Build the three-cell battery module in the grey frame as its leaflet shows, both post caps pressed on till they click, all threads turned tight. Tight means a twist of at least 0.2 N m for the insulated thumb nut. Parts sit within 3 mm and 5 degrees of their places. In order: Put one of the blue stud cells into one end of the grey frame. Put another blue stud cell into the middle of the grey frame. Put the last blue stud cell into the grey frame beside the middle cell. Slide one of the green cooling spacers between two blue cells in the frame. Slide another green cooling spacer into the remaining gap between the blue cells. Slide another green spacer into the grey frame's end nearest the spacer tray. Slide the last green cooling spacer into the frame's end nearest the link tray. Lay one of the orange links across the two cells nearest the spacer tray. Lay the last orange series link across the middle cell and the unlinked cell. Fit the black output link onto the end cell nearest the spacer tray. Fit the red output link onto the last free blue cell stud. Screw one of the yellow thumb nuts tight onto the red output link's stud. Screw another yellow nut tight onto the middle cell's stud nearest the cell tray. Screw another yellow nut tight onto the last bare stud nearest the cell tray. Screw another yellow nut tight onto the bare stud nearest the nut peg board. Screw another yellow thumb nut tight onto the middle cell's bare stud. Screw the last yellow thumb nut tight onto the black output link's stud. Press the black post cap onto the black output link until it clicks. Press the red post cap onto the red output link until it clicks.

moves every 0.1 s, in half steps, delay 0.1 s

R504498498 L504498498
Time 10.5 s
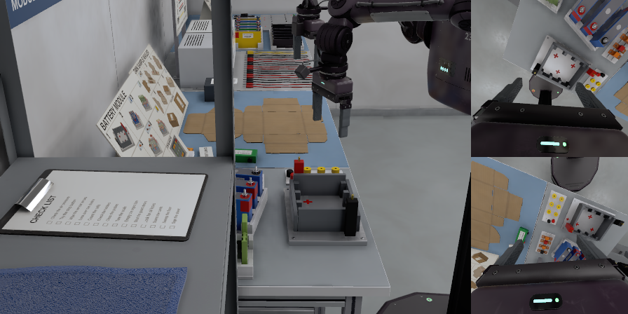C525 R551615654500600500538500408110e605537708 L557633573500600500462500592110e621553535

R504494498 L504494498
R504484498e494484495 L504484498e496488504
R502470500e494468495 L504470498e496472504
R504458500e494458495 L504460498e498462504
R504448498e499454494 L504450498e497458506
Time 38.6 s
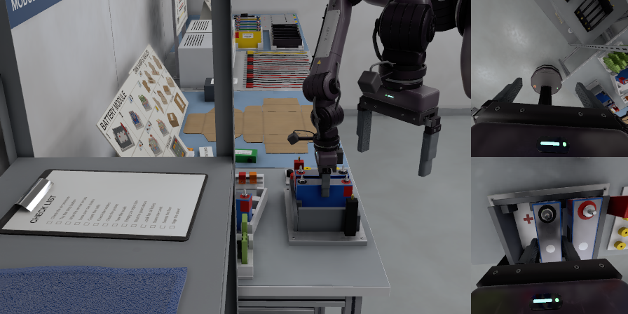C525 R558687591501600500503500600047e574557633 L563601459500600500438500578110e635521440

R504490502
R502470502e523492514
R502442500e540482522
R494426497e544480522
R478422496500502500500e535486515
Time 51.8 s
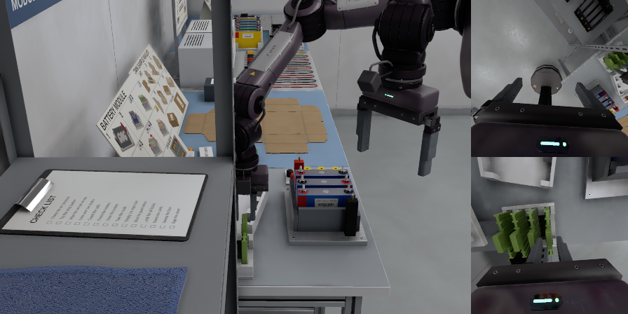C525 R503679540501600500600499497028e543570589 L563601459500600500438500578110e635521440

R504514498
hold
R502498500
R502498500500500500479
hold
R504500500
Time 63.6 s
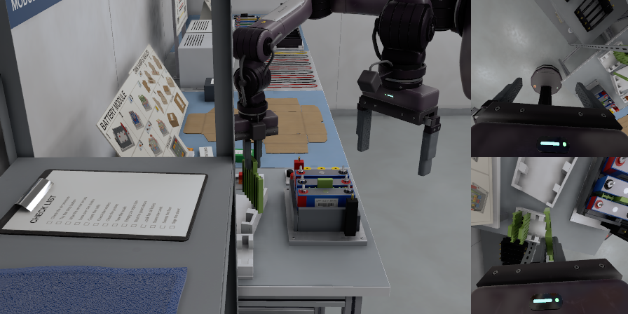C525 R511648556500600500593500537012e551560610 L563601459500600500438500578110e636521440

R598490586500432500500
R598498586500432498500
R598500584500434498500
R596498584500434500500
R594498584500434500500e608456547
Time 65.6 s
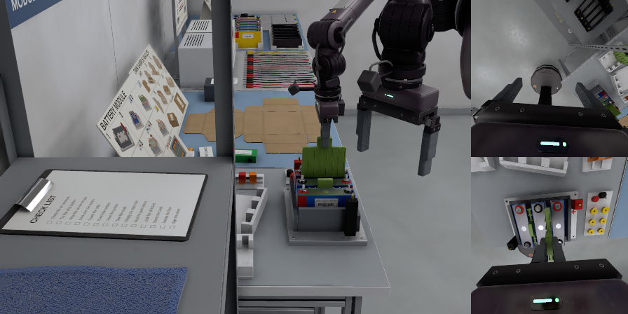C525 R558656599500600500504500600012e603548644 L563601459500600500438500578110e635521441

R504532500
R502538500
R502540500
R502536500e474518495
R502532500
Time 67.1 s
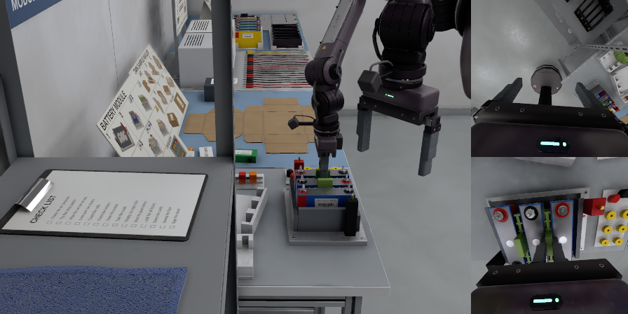C525 R558680599499600500503500600012e587554640 L563601459500600500438500578110e635521441

hold
hold
R502500498500500500510
hold
hold
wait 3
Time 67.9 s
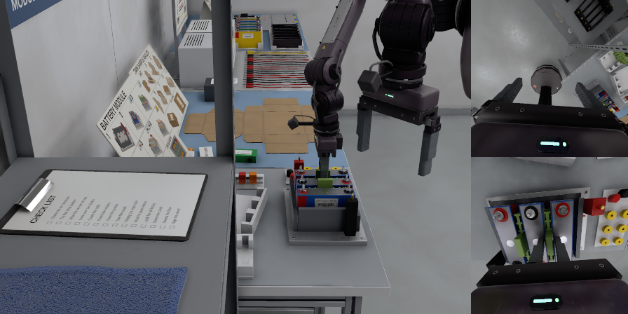C525 R558680599499600500503500600022e587554640 L563601459500600500438500578110e635521441

R502496500
R504488500
R500468498500502500500
R495444493500504500500e531494511
R478438480500514500500e516504506
R454448461500530500500e478518494
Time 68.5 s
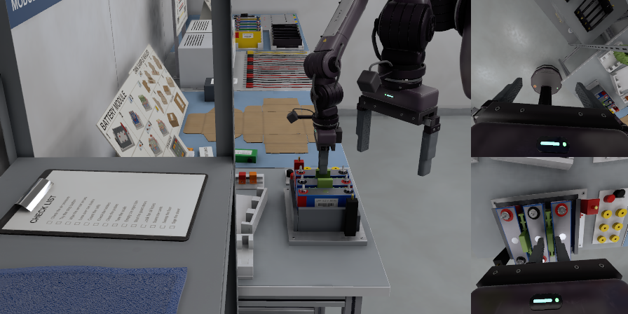C525 R557673598500600500505500600022e592552642 L563601459500600500438500578110e635521441

R429468441500546500500
R407486425502558500500
R398496418502562498506
R396498415500564500500
R400498414500566500500
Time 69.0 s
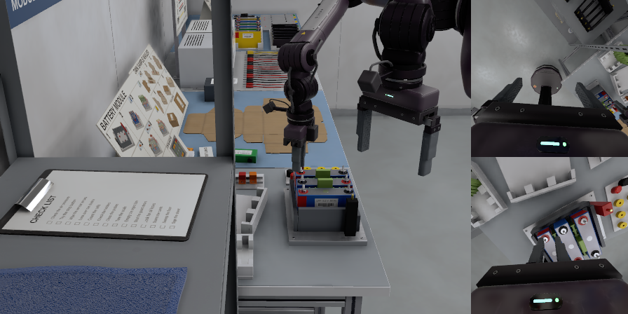C525 R536666581500600501548500588022e573559633 L563601459500600500438500578110e635521441

R402496416500566500500
R402496416500566502500
R400498418500564502500e428516394
R400498418500564502500
R399496420502562502500
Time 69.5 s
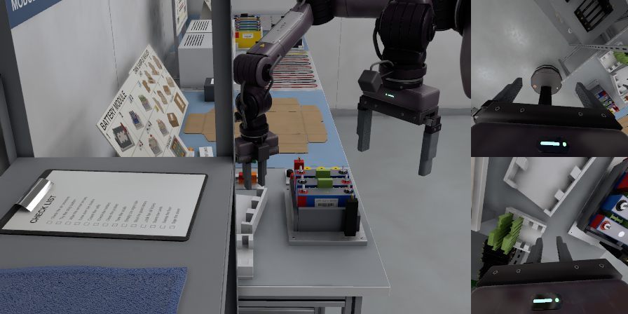C525 R507666558501600500591499542028e550564608 L563601459500600500438500578110e636521440

R416500432500554500500
R441502448500540502500
R465502470500526502500
R487504489500512502500
R500504500
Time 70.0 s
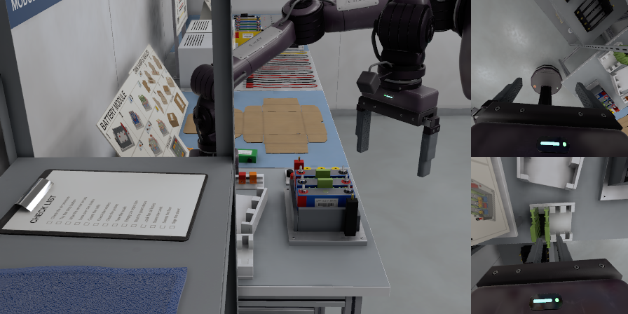C525 R486667540501600500600499497028e541569581 L563601458500600500438500578110e636521440

hold
hold
R502498500
hold
hold
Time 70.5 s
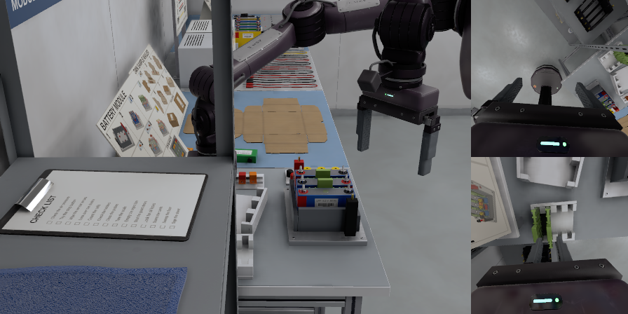C525 R485667541500600500600500497028e541570581 L563601459500600500438500578110e636521440

R504502500
R502510502500502500500
R504526502
R504540500
R504548500
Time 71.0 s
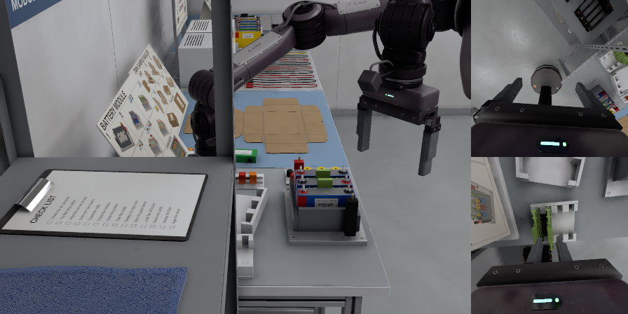C525 R485671541500600500600500497028e542571579 L563601459500600500438500578110e636521440

R504546498
R506532499
R506514501
R504502502
hold
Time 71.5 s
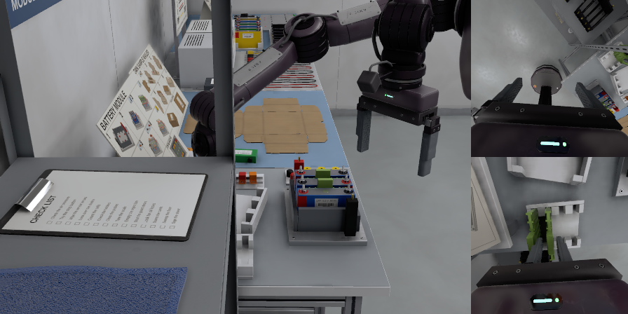C525 R485681540501600500600499497028e542577574 L563601459500600500438500578110e636521440

hold
R506498501500500500479
hold
hold
hold
hold
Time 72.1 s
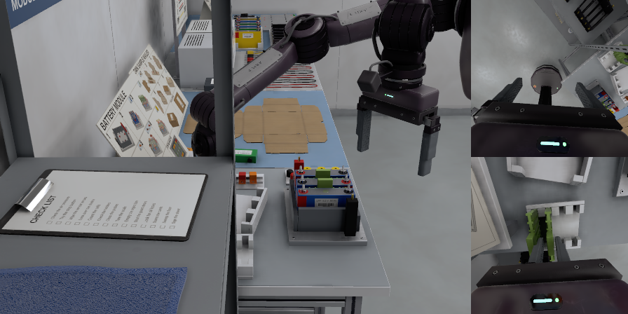C525 R485682541501600500600499497015e542577574 L563601459500600500438500578110e636521440

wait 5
R506496501
hold
hold
R506490501
R506482501
R506462501
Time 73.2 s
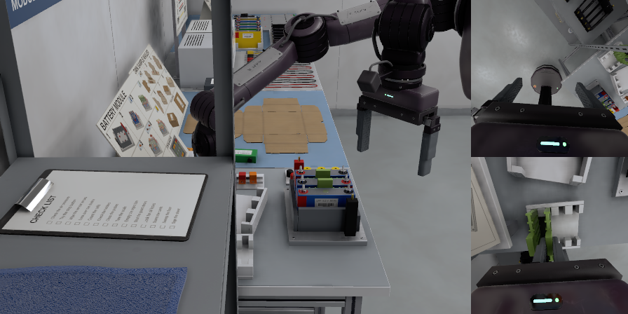C525 R485680541501600500600499497012e542576575 L563601459500600500438500578110e636521440

R508438503
R518414506500492500500e496452536
R533400511500482500500
R558400522500468500500
R579408532500454500500e522454587
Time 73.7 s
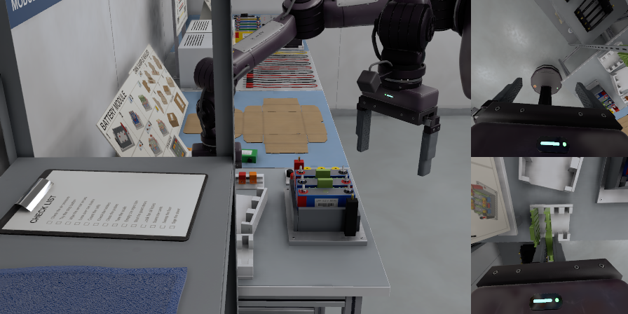C525 R490660542500600500600500507012e542566586 L563601459500600500438500578110e636521440

R600430542500440498500e533460590
R616452548500430498500e543476591
R622474548500426498500
R622490548500426498500
R622498548502426498500
